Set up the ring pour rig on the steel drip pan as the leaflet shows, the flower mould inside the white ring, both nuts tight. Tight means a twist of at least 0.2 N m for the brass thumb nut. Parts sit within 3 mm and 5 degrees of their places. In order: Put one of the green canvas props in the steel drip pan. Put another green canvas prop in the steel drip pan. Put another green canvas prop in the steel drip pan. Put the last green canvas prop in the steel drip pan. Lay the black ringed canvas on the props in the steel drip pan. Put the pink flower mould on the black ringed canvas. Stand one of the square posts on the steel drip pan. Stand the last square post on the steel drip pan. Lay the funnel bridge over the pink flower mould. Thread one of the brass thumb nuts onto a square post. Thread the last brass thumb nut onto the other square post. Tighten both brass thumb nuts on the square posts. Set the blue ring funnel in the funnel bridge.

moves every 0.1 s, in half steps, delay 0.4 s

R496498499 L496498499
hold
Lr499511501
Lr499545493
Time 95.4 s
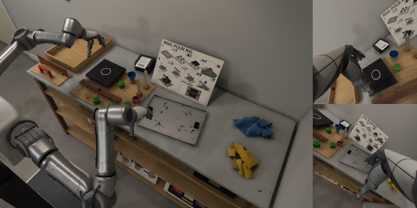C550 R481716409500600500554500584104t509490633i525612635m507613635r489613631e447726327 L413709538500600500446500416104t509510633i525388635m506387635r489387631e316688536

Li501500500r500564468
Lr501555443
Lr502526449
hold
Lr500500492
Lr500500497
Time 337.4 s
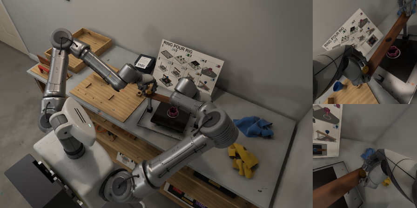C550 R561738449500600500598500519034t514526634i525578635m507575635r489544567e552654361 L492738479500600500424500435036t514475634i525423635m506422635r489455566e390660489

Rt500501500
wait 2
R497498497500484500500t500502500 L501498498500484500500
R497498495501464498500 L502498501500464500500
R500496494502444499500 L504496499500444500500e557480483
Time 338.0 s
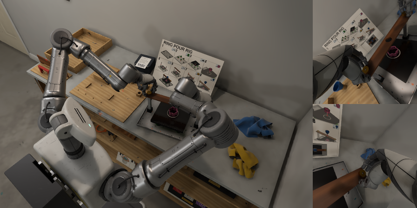C550 R561738449500600500598500519035t514524634i526576635m507575635r489544571e552654361 L492737479500600500424500435034t514474634i526424636m506424635r489456571e390660489

R502498494502428501500 L503498497500428500500
R501498496500420500500e527522435 L499498496502420501500
R503498497500422500500 L498498499501422502500
R500496500502436501500t500499500 L498498501501436502500
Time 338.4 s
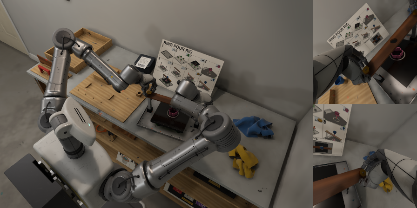C550 R560738449501600500593499536033t515526634i526576635m507575635r489544571e554655358 L492737479500600499437500422034t514474634i526424636m506424635r489456571e393659488

R498496499502454501500t500501500i500499500m500499500 L498500501501454502500t500498500i500502500m501501500e550488477
R498498499501476502500t501505500i500495500m500495500 L496498499502476501500t501495500i500506500m501505500
R498498499502492501500t501509500i500492500m500492500 L496498499502492501500t501492500i500509500m500508500
Rt501504500i500493500 Lt501495500i500506500m500510500
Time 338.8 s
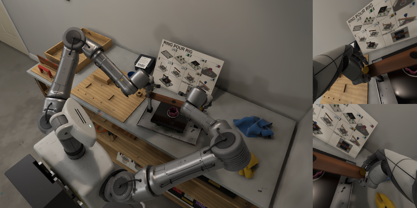C550 R561737449501600499559500581033t515526634i526576635m507575635r489544571e559659344 L492737479501600499489499401034t514474634i526424636m506424635r489456571e408654483

Rt500506498i499498499m500499499r500500499 Lt500501500i500506500m500505500
Rt501516494i498493497m500496497r500500497 L498498499t500499500i500501500m500500499
Rt503527489i498487495m500491495 Lt501485496i499506498m500504498r500500499
Rt502523491r500500497 Lt503472490i498511495m499510495r500500497
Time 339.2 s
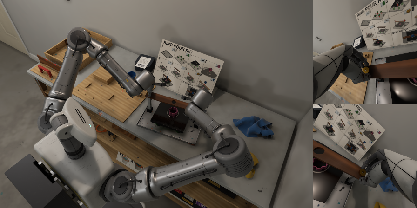C550 R561737449501600501546499589023t515532634i526572636m507570635r489544571e561661340 L492737479500600500505500400023t515470634i526431636m507429635r489456571e414652480

R496496499t501517494m500493497r500500497 Lt504466486i497516493m499515493
Rt500516495i498486496m500494498r500500497 Lt502476491i498512495m499512495r500500497
R496496499500502500500t501517494i497485496m500494498r500501497 L496498501500502500500t502479493i498510497m500511496r500500497
R496496499500516500500t501517494r500501497 L496498501498516499500t502476491i498511496m500512495r500500497
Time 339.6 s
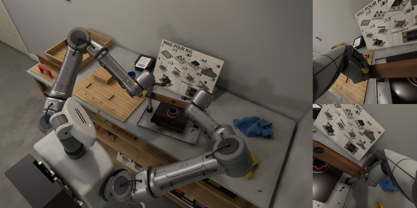C550 R561738449501600501546499589015t517538632i526572635m507567633r489544568e561661340 L492737479500600500505500400019t515468634i526434635m507432635r489456571e414652480

R496498499500534500500t501518494i497484496m499493498r500501497e492490527 L496498499498534499500t502478493i498510497m500511496r500500497
R494498500500556500500t501518494r500501497 L496498499501556498500t502476491i498511496m499512495r500499497
R494498500498572499500t501520493i497483495 L498498499501572498500t501482494i498509497m500509496r500499497
R494498500498578499500t502523490i497481493m500495498r500501498e473480573 L498498499498578499500t501481493i498510496m500509496r500499497e427526531
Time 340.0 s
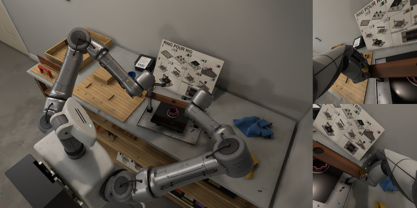C550 R561738449500600501548499588014t517538632i526572635m507565633r489544565e561661340 L493737479500600500502500400017t516467634i526435635m507432635r489456567e414653480

R493498502500578500500t502524490i497479493r500501499 L501498498498578499500t501479493i498512496m501510496
R493498504500564500500t501523491i497478493m500495498 L497500497499564498500t501477491i498513495m500514494r500499498
R491498504498546499500t501520492i496479493 L494498498499546498500t501476491m500517493
R493498502498526499500t500518493i496481494m500498500 L496498499499524498500t501477491i498509497m500518492r500498499
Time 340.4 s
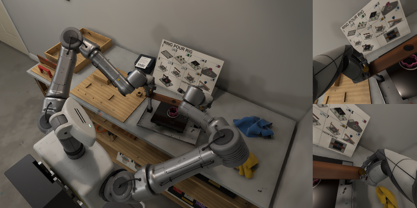C550 R561737448500600501581500559011t517539633i526572636m506560632r489545561e559658347 L492737479499600500459500409016t516466633i525435635m506432635r489455563e404656485

Rt501518493i498485496e489496524 Lt500483494i499506498m500514494r500499500
R494498507t500510496i499490497m500505502r500499502 Lt500495498i500501500m499505498r500500501
Rt498495500i500500499m501514504r500498506 L493500502498500499500t500501500i501498501m499500500
Rt497484502i500506500m501519505r500498507 Lt500502500i500497500m499500500r500501500
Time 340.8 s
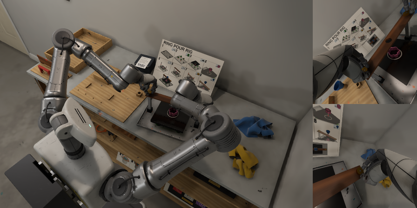C550 R561738448500600501598500520003t517543632i525569635m506555630r489546560e553655358 L493737479500600501425500434012t517462633i525439633m506429636r489454561e392660489

Rt497483502i500507500m501516503r500499506 Lt500502500i500497500m500500499
Rt497485502i500506500r500499506 Lm500500499
Rt499492501m500503500 Lt500503500i500496500m500498499
Rt500498500i500501500 Lt499507501i500491501m500495500r500501503
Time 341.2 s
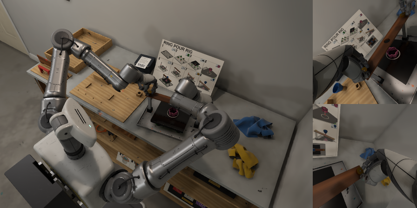C550 R561738448500600501598500518011t517540632i526570635m506564633r489545564e552654360 L493737479500600500424500435014t516464633i525439634m506428636r489454561e391661490

Rt500502500i500499500 Lt498509501i500488501m500494500r500501506
Lt499507501i500489501m501497500r500501506
Lt500503501i501496501m501501500r500501506
L499498498r500501505
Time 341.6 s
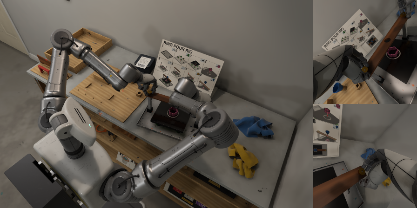C550 R560738449500600500598500519037t514523634i526577635m507576635r489543571e552654361 L492737479500600500424500435021t516467633i525434634m506426635r489455561e390661490

Li500502500
Lr500500502
hold
hold
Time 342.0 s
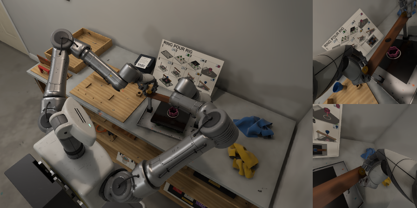C550 R560738449500600500598500519034t514525634i526576635m507576635r489543571e552654361 L492738479500600500424500435036t514475634i526423635m507423635r489456568e390661490

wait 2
R501498498500482500500
R502496499500464500500
R503496497500444500500 L499496498
R502498499500428500500e527520441 L497496497
R502498499502422501500
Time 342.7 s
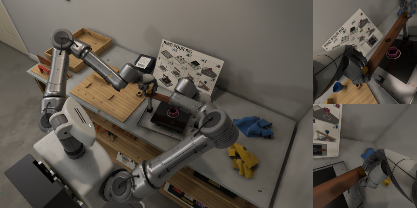C550 R560738449500600500598500520034t514525634i526576635m507576635r489543571e552654361 L492738479500600500424500435034t514474635i525424635m507424636r489457571e390661490

R498498499502422501500
R498498499502436501500e515516461
R500498500502454501500t500502500i500499500m500499500 Lt501497500i500501500m500502500
R498498499502476501500t501506500i500495500m500495500 L496500499t501494500i500504500m500506500
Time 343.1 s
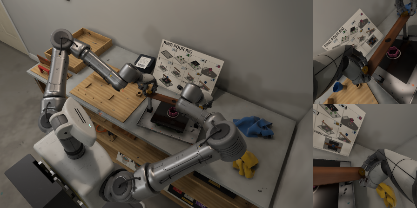C550 R561737449500600499579500561034t514525634i526576635m507576635r489543571e557657351 L492737479500600500424500435034t514474635i525424635m507424636r489457571e390661490

R498498499502492501500t501509500i500492500m500492500 Lt501494500
Rt501505500m500490500 Lt501495500i500504500m500506500
Rt501504500i500495500m500496500 Lt501496500i500504500m500504500
Rt500501500i500499500m500501500 Lt500500499i500504500
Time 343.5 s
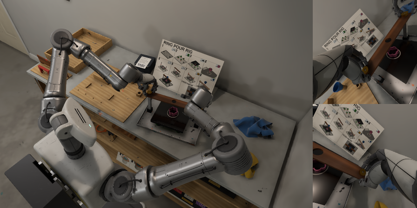C550 R561737450501600500547500588033t515526634i526575635m507575635r489543571e560660342 L492737479500600500424500435032t515473635i525425635m507425636r489457571e390661490

Rt501513496i499494498m500497498r500500498 Lt501492497i500502499m500503498
Rt503525491i498488496m499490496r500500497 Lt501485496i499504499m500506497r500500497
Rt503530488i498485495m499487495r500500497 Lt502483495i499504498m499507496
Rt502526489m499490495r500500497 L499496498t501482494i499506498m499509496r500500497
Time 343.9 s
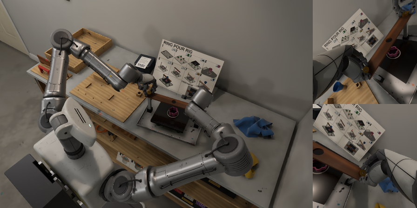C550 R561737450500600501546499589019t516532635i526569636m507567635r489543571e561661341 L492737479500600500424500435022t515469635i525430635m507431636r489457571e390661490

R497498497500502500500t502526490i497483494m500490496r500500497 Lt501481494i499507498m499510496r500500497
R497498497500516500500t502524491m500492497r500500497 L499498498t501481494r500500497
R496498499500534500500t502523491m500495498r500501497 Lt501481494i499507498r500500497
R496498499500556500500t501521492i497484495m500496498r500501497e488488542 Lt501482494r500499497
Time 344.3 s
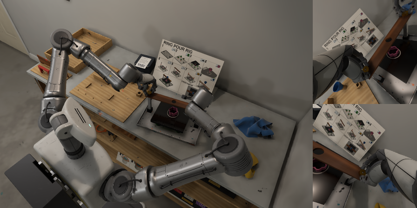C550 R562737450500600501546499589014t516536634i526569636m506564634r489543569e561661341 L492738479500600500424500435018t516466634i525432635m507432635r489456568e390661490

R497498497500572500500t501520493i497487496m500497499r500501497 Lt501483495r500499497
R496498499498580499500t501518494i497487496m500499500r500501497 Lt500484495i499506498m500509497r500499497
R498498499498580499500t501517494m500500501e467478578 Lt500485495
R496498501499564498500t500513496m500500499r500501498 Lt500486495r500499498
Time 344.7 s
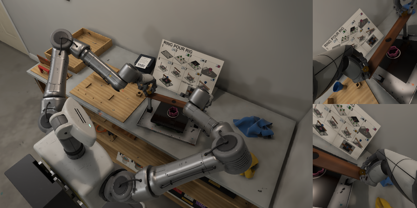C550 R562738449500600501561500579013t516537633i526569636m506562633r489544565e560661342 L492738479500600500424500435017t516465634i525432635m506432635r489456565e390661490

R495498503499546498500t500512496i498489496m500500499r500501499 L499498496500500500500t500487496i499505498
R495498503500526500500t500511496i498488496r500502499 Lt499488496r500498499
R495498503500510500500t500508498i499492498r500501500 Lt499491498i500505499m500508497
Rt500503500i500498500r500499500 Lt500497499i500502500m500503499r500500501
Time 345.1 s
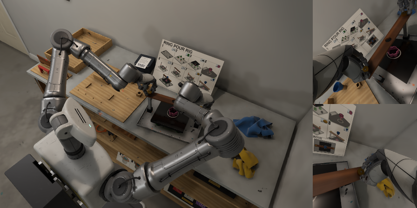C550 R562738449500600501594500534011t516538633i526570636m506560633r489545561e556656354 L492737479500600500424500435017t516465634i525432635m506431636r489455562e390661490

Rt500499500i500501500 Lt500500499i500499500m500499500r500501501
Ri500501500m500501501 Lt500500499
Rt500499500i500501500m500502501 Lt500501500i500499500
Ri500501500 Li500499500m500500499
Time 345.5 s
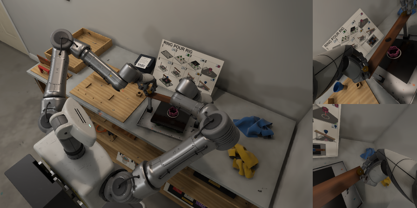C550 R562738448500600500598500519010t516538633i525568635m506560632r489547560e553655360 L492737479500600500424500435018t516465634i525432635m506431636r489453560e390661490

Rt500498500i500502500m500504500 Lt499503500i500497500m500498499
Rt499493500i500506500m500509501r500499503 Lt499506500i500493500m500494499r500501503
Rt498490500i500507500m500511502r500499506 Lt499506501m501494500r500501505
Rt498491500i500504500m501510502r500499506 Lt499505501i500497501m501497500r500502507
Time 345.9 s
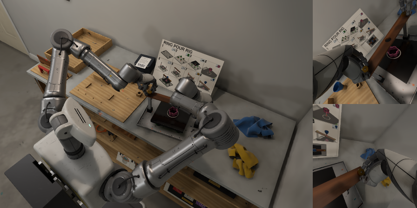C550 R561737449500600500598500519015t516535634i525571636m506561633r489545561e552655361 L492737479500600500424500435021t516466633i525430635m506429636r489454561e390661490

Rt499496500i500500499r500499506 Lm501500500r500501506
Ri500498500r500499505 Lr500501505
Ri500498500m500501501r500500504 Lt500501500m500501500
Rt500501500 Lm500501500
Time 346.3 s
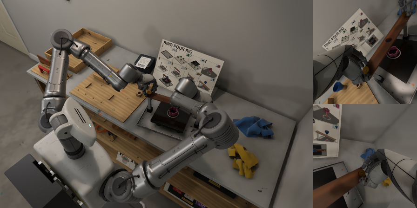C550 R561738449500600500598500519031t515527634i525577636m506571634r489544565e552655361 L492737479500600500424500435033t515472634i525424635m506423635r489455565e390661490

hold
Rm500501500
hold
hold
hold
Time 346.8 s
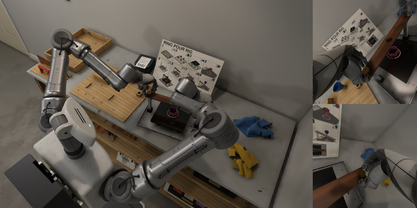C550 R561737449500600500598500519034t514526634i525576636m507575636r489544571e552655361 L492737479500600500424500435034t515474634i525424636m507424635r489457571e390661490

hold
R498498499i501499499
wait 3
R499482498t499496500i499505501m500504500 L499482498t499503500i500497500m500497500e500486494
R501464496t499494500i499507501m500506500 L496468501t499507500i500493500m500493500
R514446487500498500500m500505500 L483470522t498510500i500490500m500490500
R531434478e498482464 L472484548t498511500i500489500m500489500
R548430470500496500500e502484451 L463504571t498511500i500489500m500489500
R561432463500494500500e507490446 L458518581t498510500i500490500m500490500
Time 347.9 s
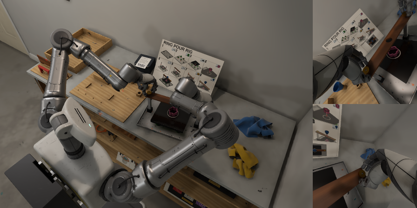C550 R561736449500600500598500519035t514525634i526576635m507577635r489544571e552654360 L492736479500600500424500435035t514475634i525424636m507424635r489457571e390660489

R566434459500494500500 L455526585500498500500
R567434457501494498500 L455526585
R564434458501494498500 L455528585e461526505
R564434460500496500500 L455526585e466522503
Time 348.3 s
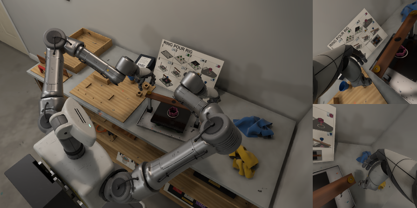C550 R568723445500600500598500521045t514520634i525582636m507582635r489544571e552650352 L487733489500600500424500435059t512487634i525411636m507411635r489457571e381660489

R561438461500496500500 L455524585e470522504
R552444465501496498500 L455526585e474522505
R536462475499496498500 L455526585502498501500e480522505
R523478484 L455526583e486522504
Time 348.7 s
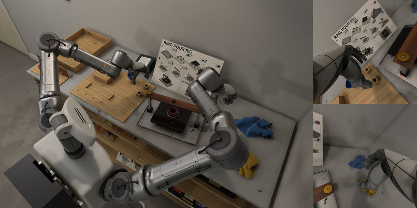C550 R582709437500600501597500525046t514520634i525582636m507582635r489544571e554650339 L477739508500600499425499434072t511493634i525405636m507405635r489457571e370666491

R510490493 L459524578e491516504
R501496496500500500500 L464522567501498498500
R499498498 L476522541
L489522516
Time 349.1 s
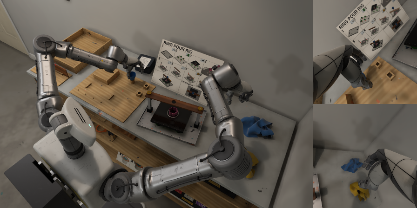C550 R594698430500600500596500528046t514520634i525582636m507582635r489544571e554649332 L468745526500600499425499434073t511493634i525405636m507405635r489457571e363671491

L498514501
hold
hold
hold
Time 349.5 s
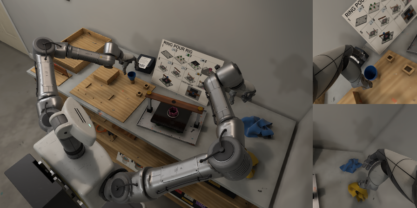C550 R595697429500600500596500529046t514520634i525582636m507582635r489544571e554650332 L460751541500600499425500434073t511493634i525405636m507405635r489457571e361674492

hold
L501516498499500504500
L503534497498500506500m500502500
L503538497499500504500t501497500i500504500m500505500
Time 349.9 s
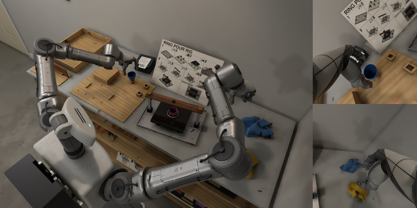C550 R596697429500600500596500529046t514520634i525582636m507582635r489544571e554650332 L460753541500600500425500433073t511493634i525405636m507405635r489457571e361675492

L501532498
L499518498m500505500
Lt501497500i500504500m500504500
Lt501497500i500504500
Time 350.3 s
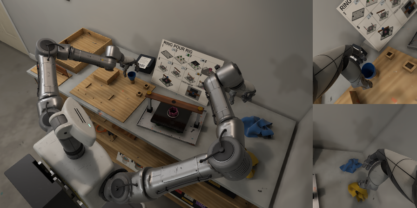C550 R596697429500600500596500529046t514520634i525582636m507582635r489544571e554650332 L460758541497600499425497434072t511493634i525405636m507405635r489457571e363677493

Lt501495500i500505500m500503500
L501500498t501493500i500507500m500506500
Lt501491500i500509500m500505500
L499498498t502490500i500505500m500505500
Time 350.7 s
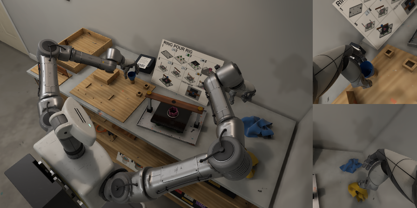C550 R595697429500600500596500529046t514520634i525582636m507582635r489544571e554650332 L460761541497600499425497433063t512490634i525410636m507412635r489457571e364679494

Lt500501500i500501500m500501500
Lt501488498i499507499m500506499r500500499
Lt502475494i499514497m500513496r500500497
Lt503464490i498519496m499517495
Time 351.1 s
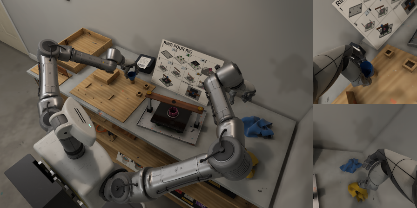C550 R596697429500600500596500529046t514520634i525582636m507582635r489544571e554650332 L461762541497600499425497433050t513483634i526417636m507417635r489457571e364679494

L499496498t503466491r500500497
L499480498t503464490i498521496m499519495r500500497
L501462498t503465490r500500497
L501448498t503466491i498520496m500517495r500500497e507472492
L499440498t502468491i498517496m500515495r500499497
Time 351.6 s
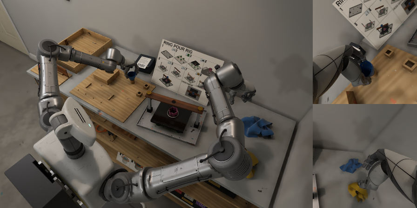C550 R596697429500600500596500529046t514520634i525582636m507582635r489544571e554650332 L460761541497600499425497433047t513481634i526418636m507418635r489457569e364679494

L499446498t502471493i498515497m500513496r500499497
L499462498t502474494i499514497m500512496r500499497
L498478499t501476495i499513497m500511497r500499498
Lt501477495
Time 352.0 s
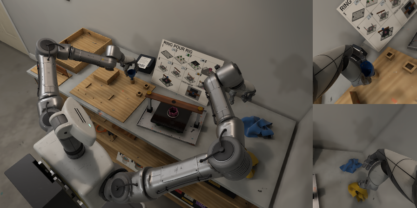C550 R595697429500600500596500529046t514520634i525582636m507582635r489544571e554650332 L461755541498600499425497433046t513481634i526419636m506419635r489457565e363675493

Lt501478496i498512498m500510498r500498499
Lt501478496m500510497
Lt501474495i498513498m500512497
Lt502472494i498515497m500513496
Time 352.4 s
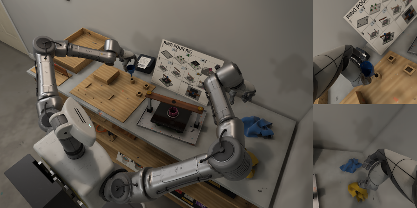C550 R596697429500600500596500529046t514520634i525582636m507582635r489544571e554650332 L460746541498600499425497433047t513482634i526419636m506419635r489455562e362672491

L501494496t502472493
L504480495t502472494
L508464486t502472494
L528458462t502472494
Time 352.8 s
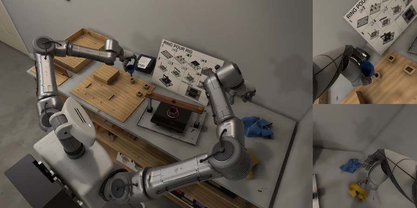C550 R596697429500600500596500529046t514520634i525582636m507582635r489544571e554650332 L460746541497600499425497433047t513482634i526419636m507419635r489453561e362672491

L549458439t501472494e532478499
L561462424502502501500t501472494e544472498
L568466417t501473494e551472498
L568468417t501473494e554476499
